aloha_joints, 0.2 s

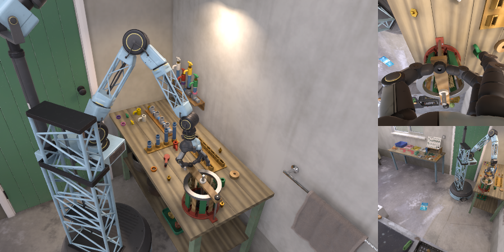R joints 27 31 -45 126 29 29 -48, 250 -493 195, -9 -13 -99, 71 -70 2, 26, tips 0 -28 158, 30 95 176, 0 21 159, -30 94 176. Torso joints 527. Base. Camera -801 -874 1291, 75 29 -59, 39 -92 5
[0.470, 0.543, -0.787, 2.208, 0.514, 0.503, -0.837, 0.17, 0.000, -0.028, 0.158, 0.030, 0.095, 0.176, 0.000, 0.021, 0.159, -0.030, 0.094, 0.176, 0.527, 0.000, 0.000, 0.000]

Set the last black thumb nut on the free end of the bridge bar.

[0.472, 0.544, -0.785, 2.209, 0.516, 0.501, -0.839, 0.32, 0.000, -0.040, 0.159, 0.030, 0.115, 0.165, 0.000, 0.035, 0.160, -0.030, 0.111, 0.167, 0.527, 0.000, 0.000, 0.000]
